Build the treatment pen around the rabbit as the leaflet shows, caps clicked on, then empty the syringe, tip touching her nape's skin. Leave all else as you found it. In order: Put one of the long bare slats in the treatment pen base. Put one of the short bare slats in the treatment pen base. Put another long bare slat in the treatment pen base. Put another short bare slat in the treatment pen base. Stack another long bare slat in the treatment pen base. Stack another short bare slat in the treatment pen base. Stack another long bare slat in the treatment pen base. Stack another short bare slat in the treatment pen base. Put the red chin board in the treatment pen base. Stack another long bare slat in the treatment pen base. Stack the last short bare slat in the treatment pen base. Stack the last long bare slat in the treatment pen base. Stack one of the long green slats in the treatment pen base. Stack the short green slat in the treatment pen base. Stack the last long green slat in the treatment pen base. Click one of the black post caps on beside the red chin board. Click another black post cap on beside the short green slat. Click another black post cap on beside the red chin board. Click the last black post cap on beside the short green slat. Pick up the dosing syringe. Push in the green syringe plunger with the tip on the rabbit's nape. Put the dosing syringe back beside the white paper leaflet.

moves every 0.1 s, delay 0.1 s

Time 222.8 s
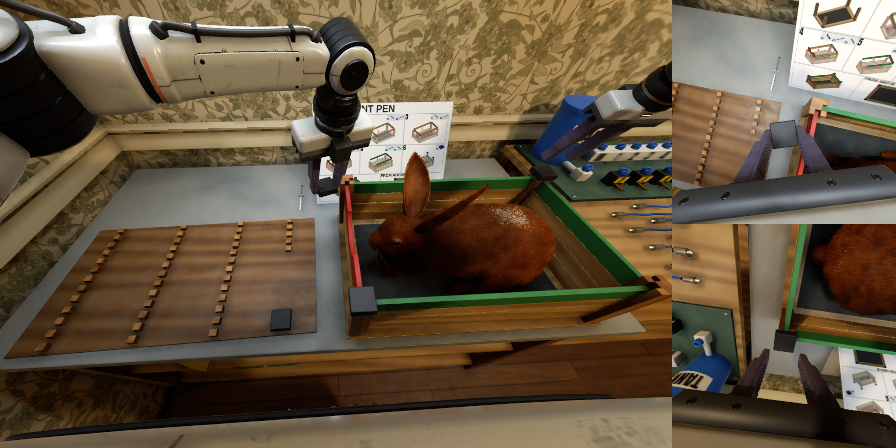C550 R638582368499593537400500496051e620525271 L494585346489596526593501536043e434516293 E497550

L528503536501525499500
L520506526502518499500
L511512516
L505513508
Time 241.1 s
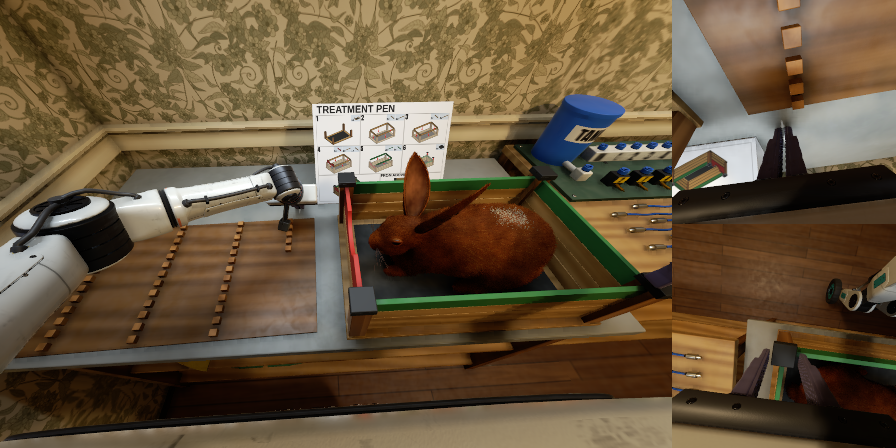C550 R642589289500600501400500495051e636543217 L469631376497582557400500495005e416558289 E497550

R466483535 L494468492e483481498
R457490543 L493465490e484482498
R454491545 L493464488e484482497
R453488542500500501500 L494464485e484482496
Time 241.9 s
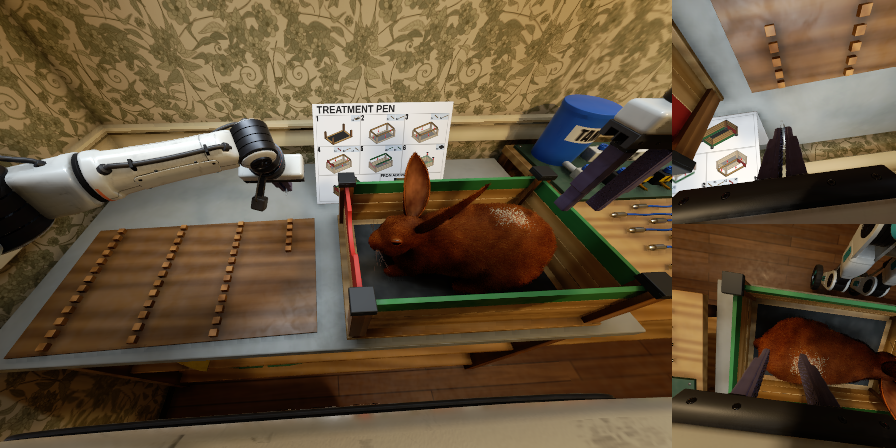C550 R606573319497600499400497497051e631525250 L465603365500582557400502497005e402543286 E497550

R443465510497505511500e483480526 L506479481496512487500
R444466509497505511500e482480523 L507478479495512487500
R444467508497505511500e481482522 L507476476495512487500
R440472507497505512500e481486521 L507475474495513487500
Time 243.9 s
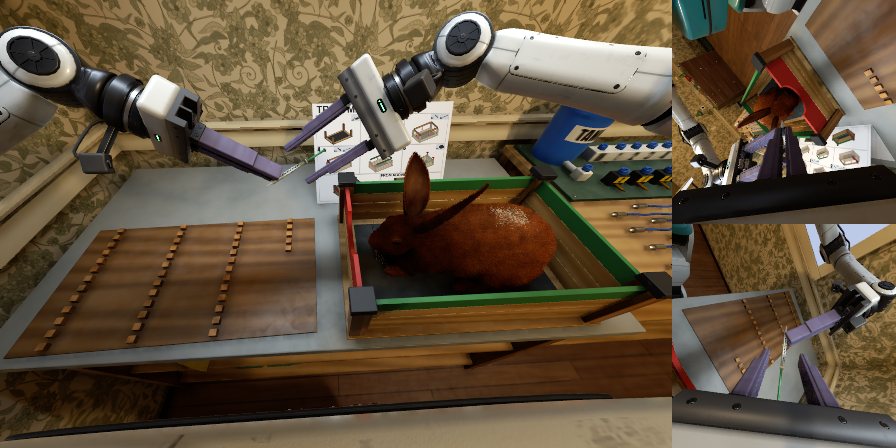C550 R482559328418558495447429547051e599524290 L475560322582557504448571547005e376545263 E497550

R495504500
hold
R501500500
hold
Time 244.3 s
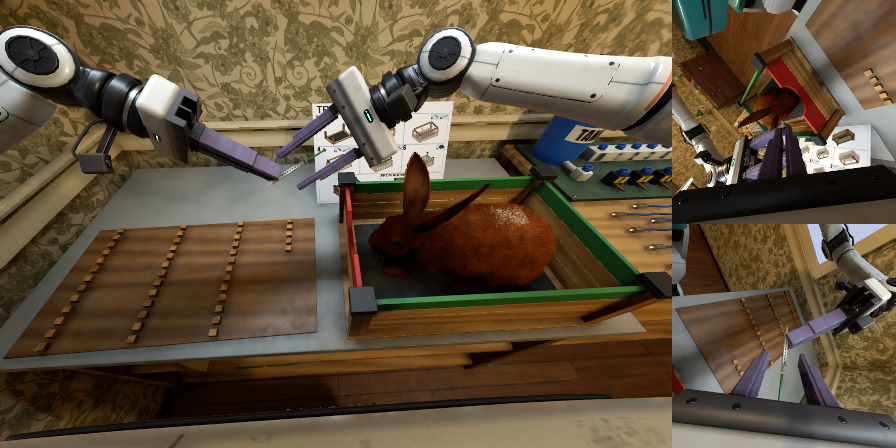C550 R478562328418558496447429547051e597525291 L475560322582557505448571547005e376545262 E497550

R500500500500500500460
R500500500500500500460
R500500500500500500460
hold
hold
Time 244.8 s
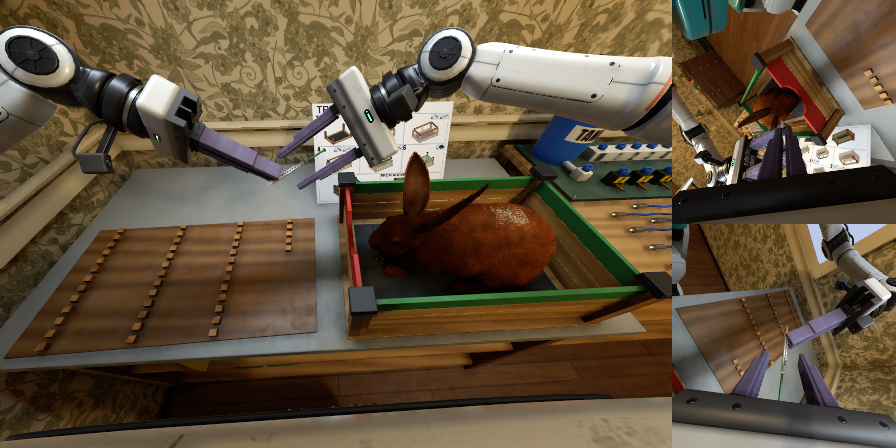C550 R478562328418558496447429547039e597525291 L475560322582557505448571547005e376545262 E497550

R500500500500500500471
hold
hold
hold
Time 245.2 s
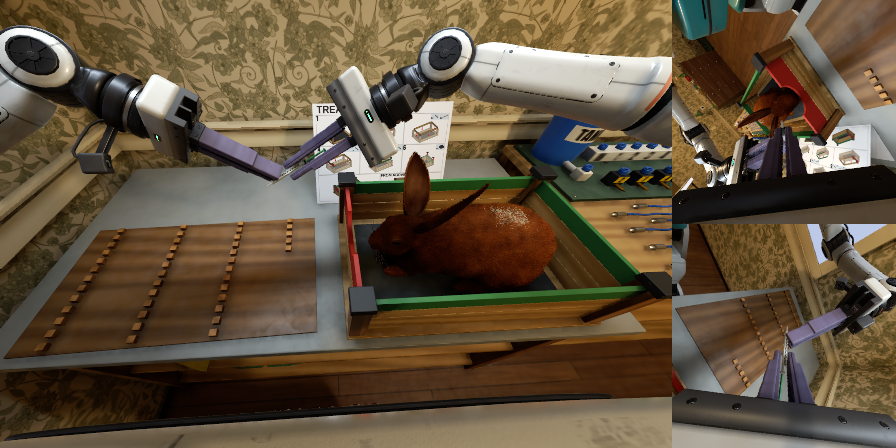C550 R478562328418558496447429547011e597525291 L475560322582557505448571547005e376545262 E497550

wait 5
L500500500500500500516
hold
hold
hold
hold
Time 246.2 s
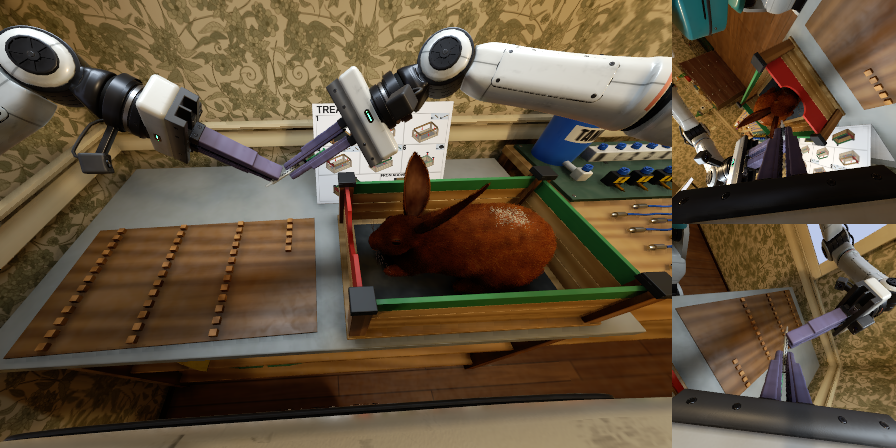C550 R478562328418558496447429547007e597525291 L475560322582557505448571547011e376545263 E497550

hold
R504497500 L496498500
R512492501e509496494 L489493499
R520486500503498500500e512495492 L486490499
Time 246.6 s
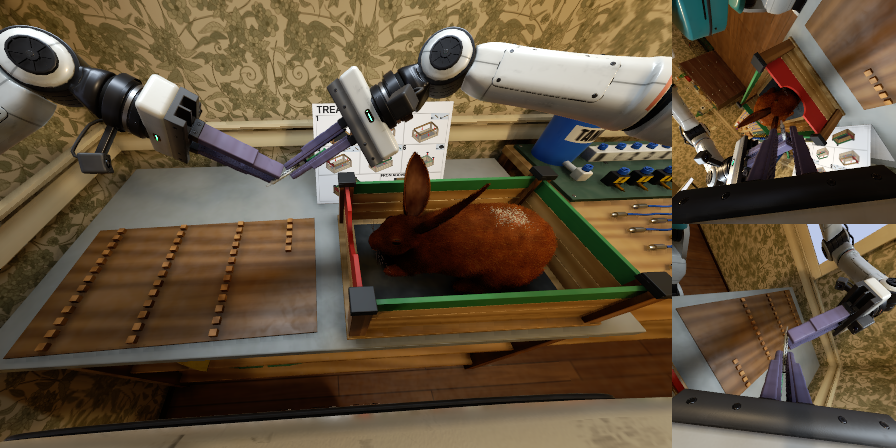C550 R479562328418558496447429547007e598525291 L474560322582557504448571547021e376545262 E497550

R525482499507495501500e516496489 L486491499
R529480499512491501500 L489494499
R532479498518486501500 L492497500
R533478496522483500500 L493499500
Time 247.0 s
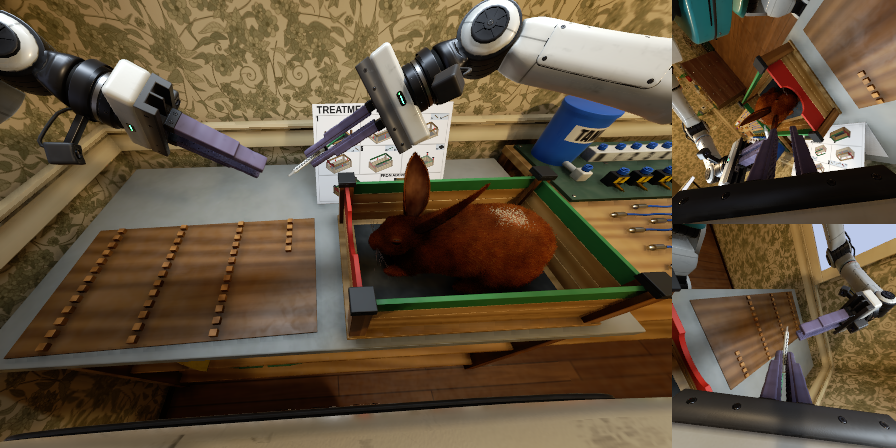C550 R490554328418557496445424535007e605523286 L468556322582557505448571547021e374543260 E497550

R533478496524483500500 L494500500
R534479497524483501500 L501500500497499498500
R536481498524483501500 L513499501494498494500
R539484500523483501500e515502485 L523499503491497491500
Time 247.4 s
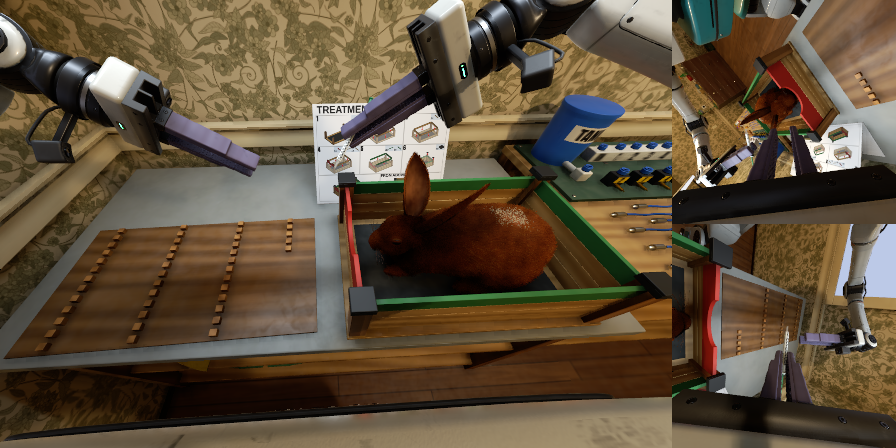C550 R505545326419558496443419491007e613525279 L466556322583556504448573545021e373543259 E497550

R541488501523483501500e514502485 L528498504489497490500
R543491503524483501500e512504487 L529498504489496490500
R546496505524483500500 L529497504489496489500
R548499506524483500500 L530497503489496489500e509510509
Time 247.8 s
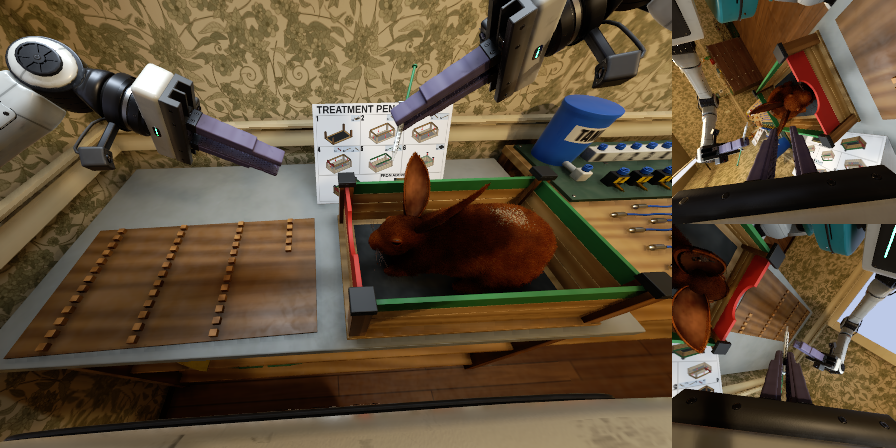C550 R523539327419558496452429449007e619527272 L478555323590544501458585531021e377547263 E497550

R550501507524483500500 L530497504490496489500e509508509
R549501507524482501500 L529497504490496489500
R546503506524482501500 L529497505489496489500
R539513504521485500500 L529497505489497489500
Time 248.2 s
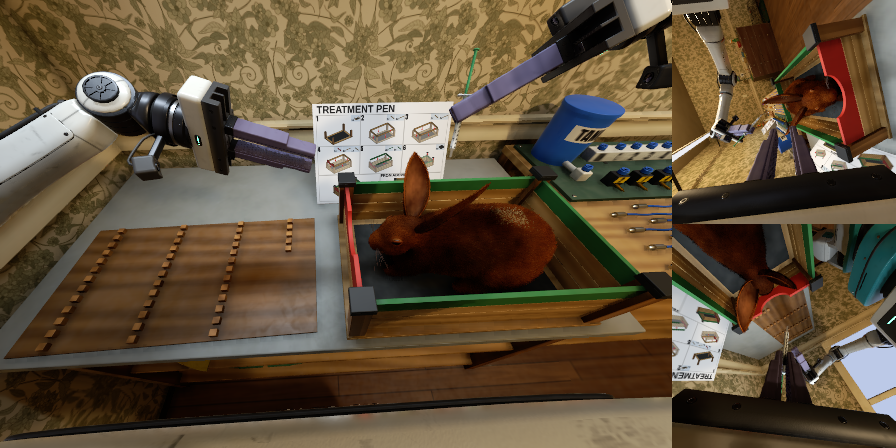C550 R545539329419558496471454416007e623530268 L491554325596529500472595514021e381552268 E497550

R529529502516489500500 L529497505489496489500
R517545499512492500500e509512486 L528497505489496489500
R505556496508495500500e509513483 L528497505490496489500
R497554495505497500500 L526497505490496490500
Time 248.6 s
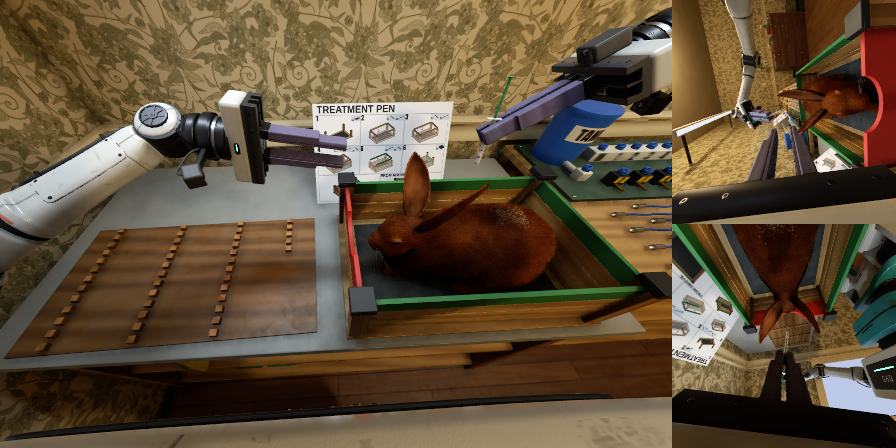C550 R557547330419558497487476404007e627535263 L502552327599514501486599498021e388559272 E497550

R495543495503498500500 L522498504492497492500e515518504
R494531496 L515499503494498494500e512516502
R491523496 Le506508500
R490519496
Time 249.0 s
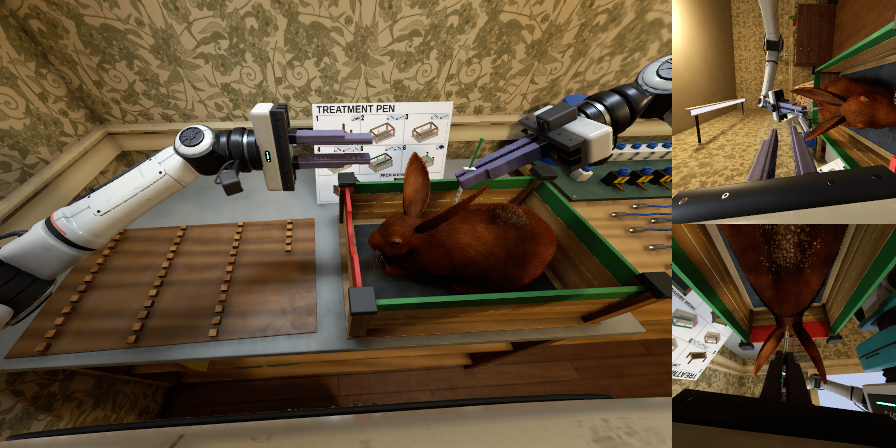C550 R556570328419558497491482402007e629540258 L514551329600500505501599483021e394566274 E497550

R490516497
R493511498
hold
hold
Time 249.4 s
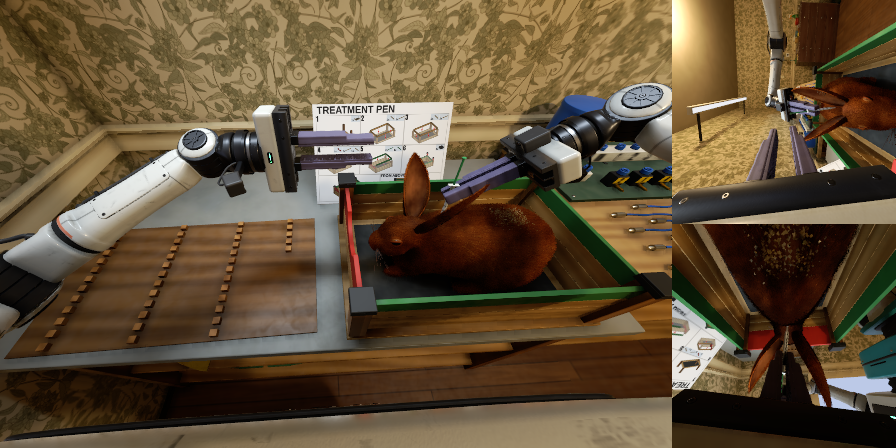C550 R552577327419558497491482402007e629542257 L514552329600500505501598482021e394567273 E497550

hold
R501503499 L500500500500500500478
R501506499
R500507499
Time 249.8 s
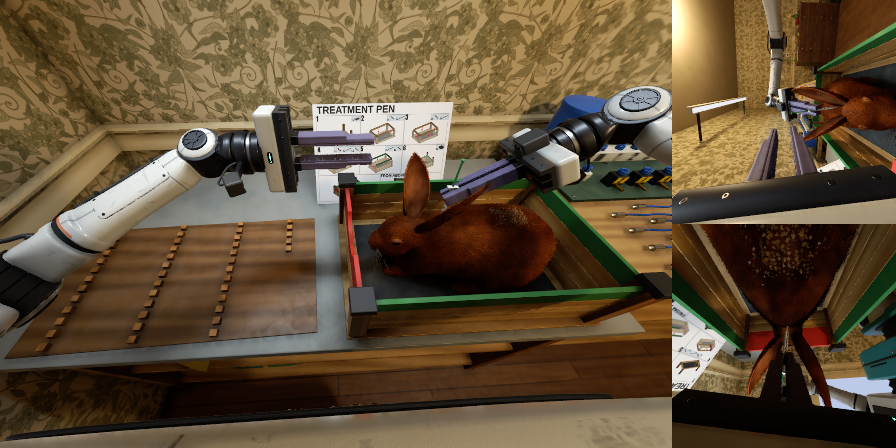C550 R552578326419559497491482402007e629542257 L514552329600500505501598483021e394567273 E497550

R500505499
hold
hold
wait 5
L509500500
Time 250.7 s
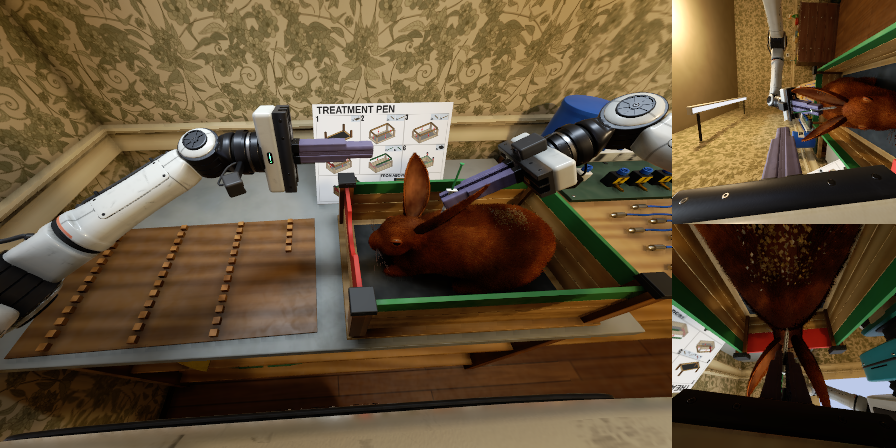C550 R552580326419558497491482402007e629542257 L514552329600500505501598483000e394567273 E497550

L521501501
L536502502
L547503502
L553503502
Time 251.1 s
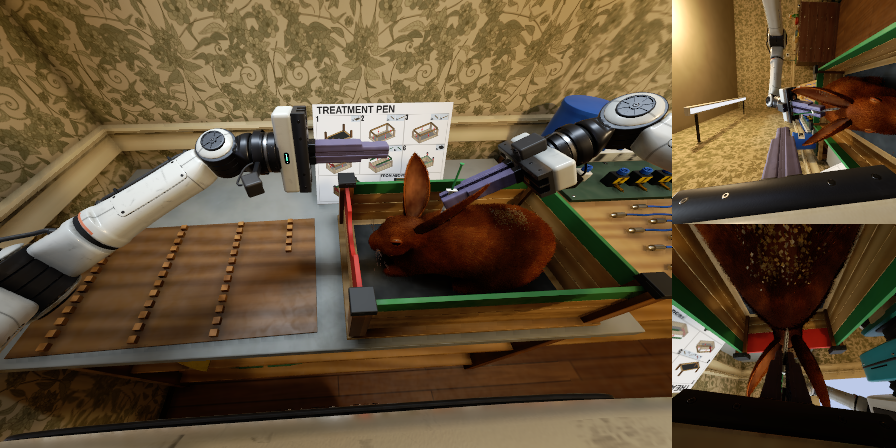C550 R552580326419558497491483402007e629542257 L520552329600500505501598483000e400568277 E497550

L553503502e537495520
L549503503
L542503503
L531503502
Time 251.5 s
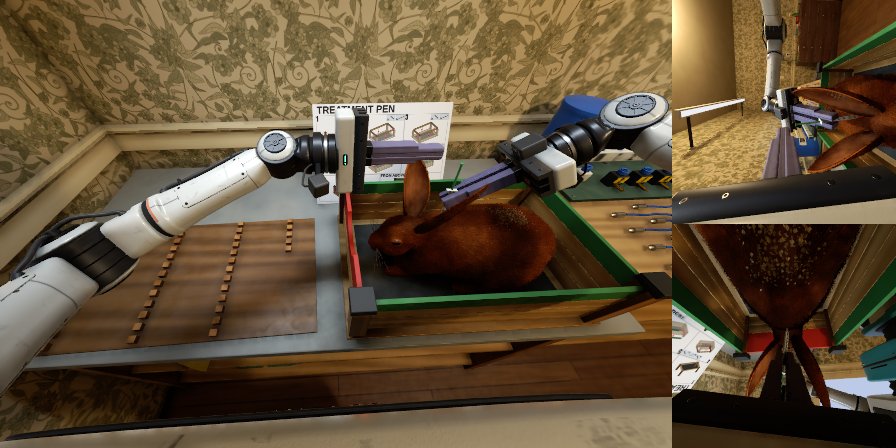C550 R552580326419558497491482402007e629542257 L543553330600500504501598482000e417567286 E497550

L521503501
L514504501
L511505500
L506506499
